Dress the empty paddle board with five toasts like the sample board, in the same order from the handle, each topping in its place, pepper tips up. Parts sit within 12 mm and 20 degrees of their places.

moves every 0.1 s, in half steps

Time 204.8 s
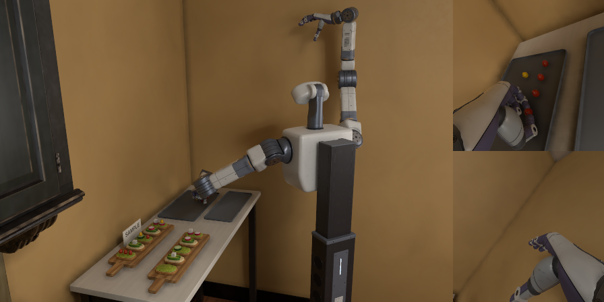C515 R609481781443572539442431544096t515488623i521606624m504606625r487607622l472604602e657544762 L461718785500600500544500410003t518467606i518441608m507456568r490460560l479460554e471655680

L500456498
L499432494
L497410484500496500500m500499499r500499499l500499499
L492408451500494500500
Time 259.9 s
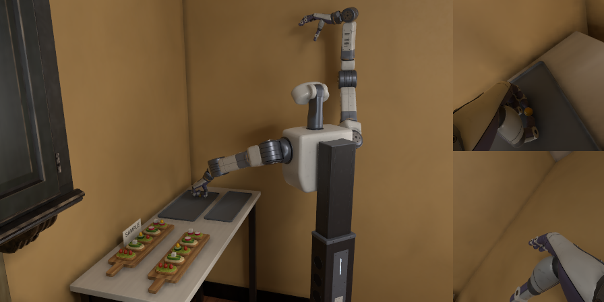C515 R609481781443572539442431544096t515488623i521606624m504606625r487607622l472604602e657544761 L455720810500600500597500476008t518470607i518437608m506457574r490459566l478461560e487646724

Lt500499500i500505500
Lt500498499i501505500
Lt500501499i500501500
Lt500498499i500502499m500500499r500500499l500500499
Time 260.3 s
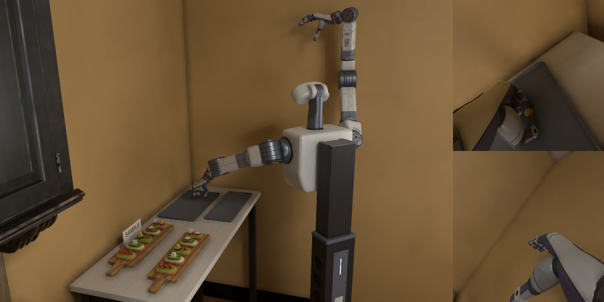C515 R609481781443572539442431544096t515488623i521606624m504606625r487607622l472604602e657544761 L455720810500600500597500476005t518469607i518441608m506457574r490459566l478461560e487646724

Lt500497498i500502498m500500497r500500497l501500497
Lt500496499i500504499
Lt500497499i501504499m500500497r500500497l501499497
L500492500m500500497r500500497l501500497
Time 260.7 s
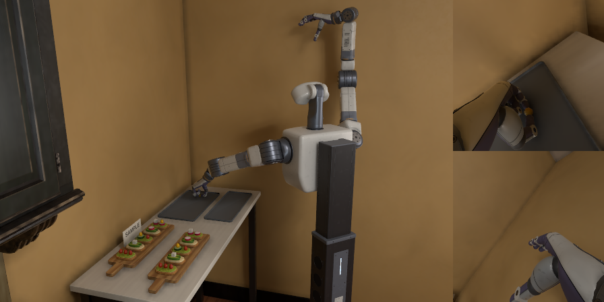C515 R609481781443572539442431544096t515488623i521606624m504606625r487607622l472604602e657544761 L455720810500600500597500476004t518468606i518441608m506457571r490459563l479461557e487646724

L500484500i501504498m500500497l500500498
L500470500m500500497r500500497l500500498
L500456500
L502432498500496500500m500500497r499499498l500499498e476462493
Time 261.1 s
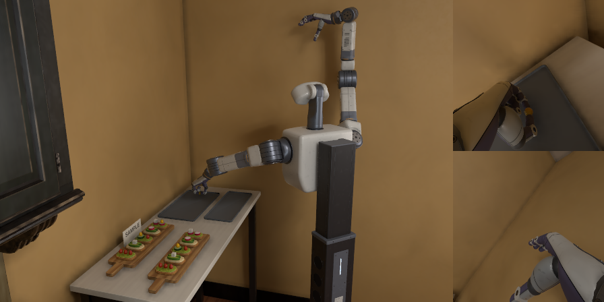C515 R609481781443573539442431544096t515488623i521606624m504606625r487607622l472604602e657544761 L455715810500600500597500476003t518467606i519441608m506457567r491460559l479461554e485644723

L499414486500488500500
L500408453500480500500
L503420416500474500500m500499499r500499499l500499499
L504450385500472500500
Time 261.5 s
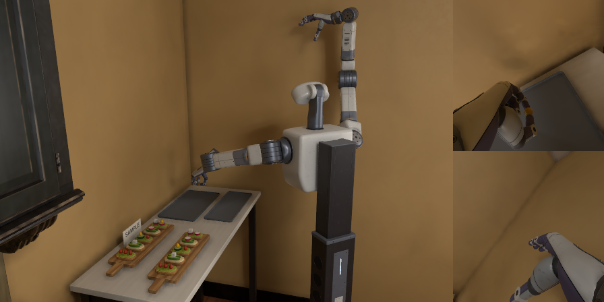C515 R609481782443572539442431544096t515488623i521606624m504606625r487607622l472604602e657544761 L456698801500600500599500488003t518467606i519441608m506456565r490459558l479459552e476636715

L503480369500472498500
L504498362498472498500e455490401
L504500362498470498500
L505502362498470500500
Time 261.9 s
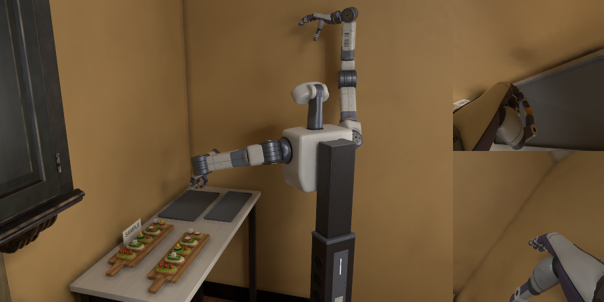C515 R608481781443572539442431544096t515488623i521606624m504606625r487607622l472604602e657544761 L456695775500600500600500507003t518467606i519441608m506456564r490458558l478459552e466634695

L505502362498470500500
L505502362498470498500
L505502360500470498500
L505502360500470498500e492472395
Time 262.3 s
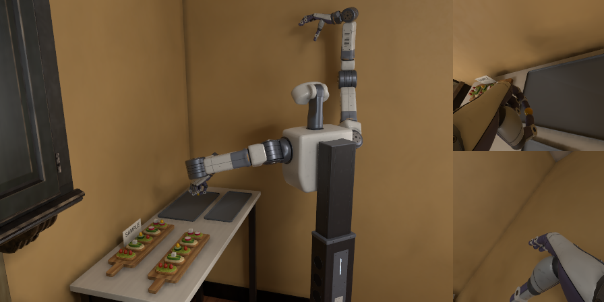C515 R609481781443572539442431544096t515488623i521606624m504606625r487607622l472604602e657544762 L458695748500600500596500527003t518467606i519441608m506456564r490458558l478459552e462632675

L505502360498470498500e496462396
L505502362498470498500
L505502362498472500500
L505500360500472500500
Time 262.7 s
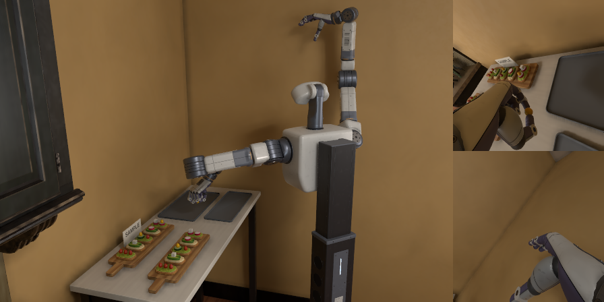C515 R609481781443572539442431544096t515488623i521606624m504606625r487607622l472604602e657544762 L458695720500600500589500546003t518467606i519441608m506456564r490458558l478459552e463624654

L505500360500470498500
L505502362500470498500
L504506366498472500500
L505516368498472500500e540440420
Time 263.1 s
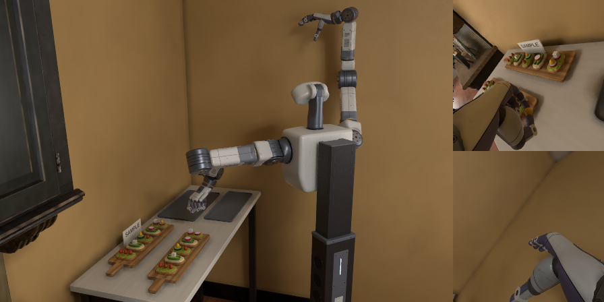C515 R609481781443572539442431544096t515488623i521606624m504606625r487607622l472604602e657544762 L459696692500600500578500563003t518467606i519441608m506456564r490458558l478459552e469611635

L504526374500472500500
L504532395500476498500
L503530418498482498500
L502520453498488500500
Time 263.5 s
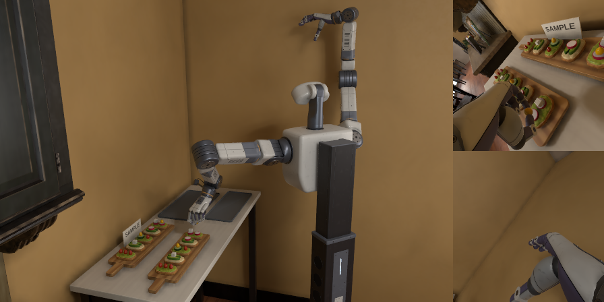C515 R609481781443572539442431544096t515488623i521606624m504606625r487607622l472604602e657544762 L460701671500600500567500575003t518467606i519441608m506456564r490458558l478459552e475603625

Lt501498499
L500500500500500500500
hold
hold
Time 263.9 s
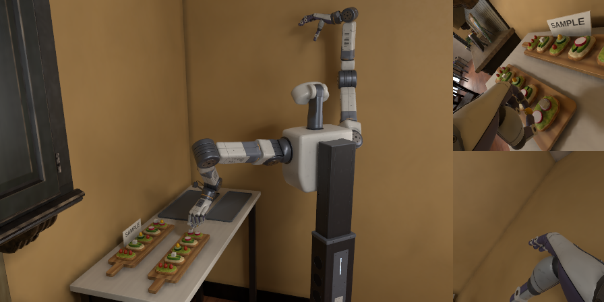C515 R609481781443573539442431544096t515488623i521606624m504606625r487607622l472604602e657544762 L460702668500600500565500576004t518467606i519441608m506456564r490458558l478459552e476602625

L502512498
L503526497
L503532497
L502528500
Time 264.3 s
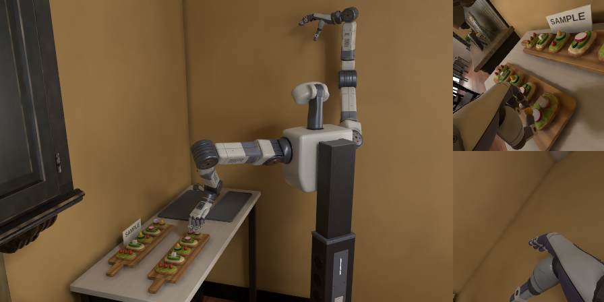C515 R609481781443572539442431544096t515488623i521606624m504606625r487607622l472604602e657544762 L461706668500600500565500576004t518467606i519441608m506456564r490458558l478459552e474604626

L500522500
L500518500t500499499
L500510500t500499500i500501499
Lt500501500i500499500
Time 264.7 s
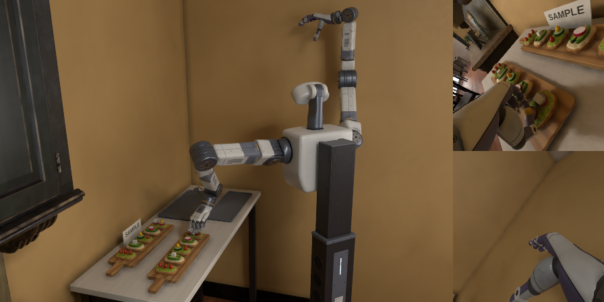C515 R609481781443572539442431544096t515488623i521606624m504606625r487607622l472604602e657544762 L461710668500600500565500576004t518467606i518441608m506456564r490458558l478459552e473605628

Lt500504501i500497500
Lt500506501i500495500
Lt499505500i499494500m500501504r500500502l500501503
Lt499501499i499496500m500501507
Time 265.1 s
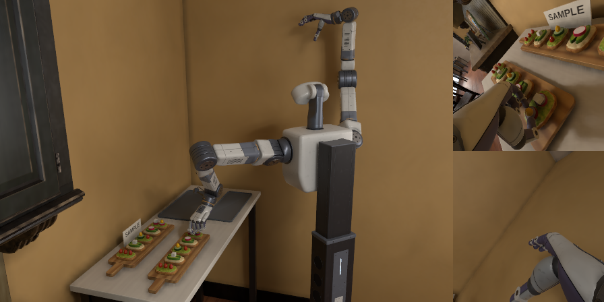C515 R609481781443572539442431544096t515488623i521606624m504606625r487607622l472604602e657544762 L461710668500600500565500576011t518472607i518437608m506456564r490458558l478459552e473605628

Lm500501507r500501506
L500498500m500500505l501502503
L500492500m500500503r500500503l501502503
L500484500r500500502l501501503
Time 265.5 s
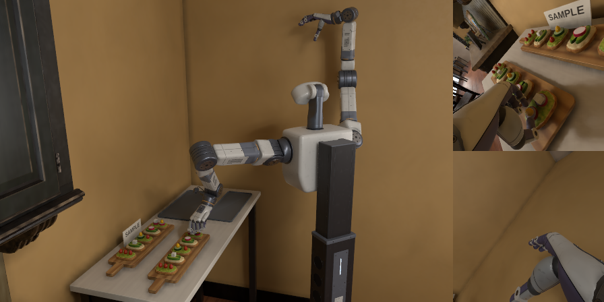C515 R609481781443572539442431544096t515488623i521606624m504606625r487607622l472604602e657544762 L461709668500600500565500576012t518472606i517434608m506457572r490459563l479461556e473605628

L500470500r500500502
L500456498t499506500i499494500m500499501
L498430490t498513505i498483507r500501501l500500501
L491408477t498517513i498481516
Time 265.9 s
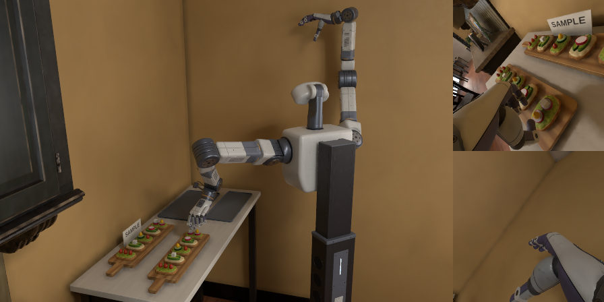C515 R609481781443573539442431544096t515488623i521606624m504606625r487607622l472604602e657544762 L461700667500600500565500576022t517478608i516426610m506456574r490459566l479462559e477600623

L483396448t499517515i499487513l500499501e582430425
L474400424
L472420418i500497501
L476442427
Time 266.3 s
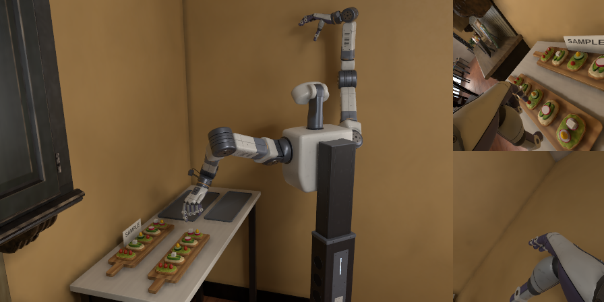C515 R609481781443572539442431544096t515488623i521606624m504606625r487607622l472604602e657544762 L456681654500600500565500576046t516495623i515413623m506456574r490460566l479461559e495586610

L485470456
hold
hold
hold
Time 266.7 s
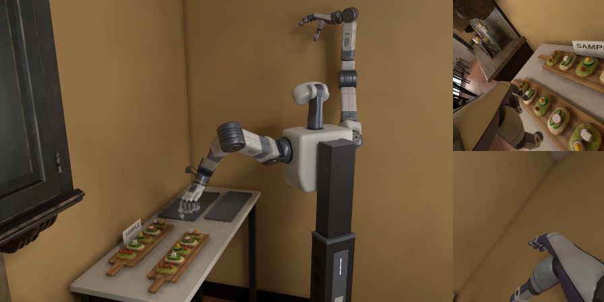C515 R609481781443572539442431544096t515488623i521606624m504606625r487607622l472604602e657544762 L454677649500600500565500576047t516495623i515411624m506456574r490460566l479461560e501582607

L500500500
hold
hold
hold
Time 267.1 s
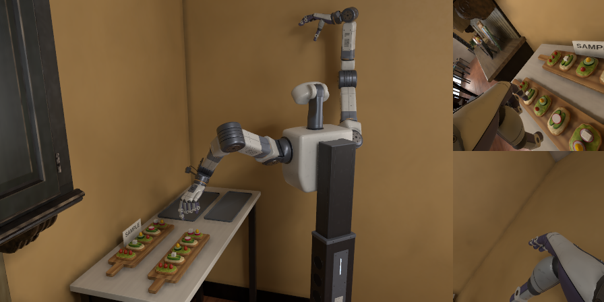C515 R609481781443572539442431544096t515488623i521606624m504606625r487607622l472604602e657544762 L454677649500600500565500576047t516495623i515411624m506456574r490460566l479461560e501582607

hold
hold
hold
hold
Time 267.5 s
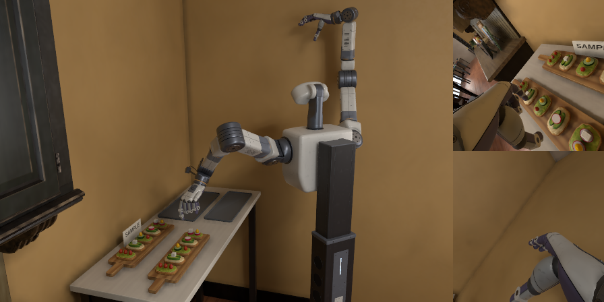C515 R609481781443573539442431544096t515488623i521606624m504606625r487607622l472604602e657544762 L454677649500600500565500576047t516495623i515411624m506456574r490460566l479461560e501582607

hold
hold
hold
hold
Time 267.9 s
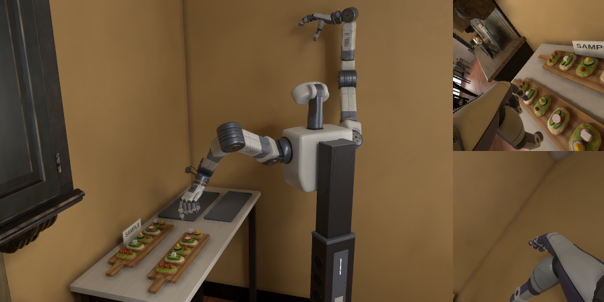C515 R609481781443572539442431544096t515488623i521606624m504606625r487607622l472604602e657544762 L454677649500600500565500576047t516495623i515411624m506456574r490460566l479461560e501582607

done
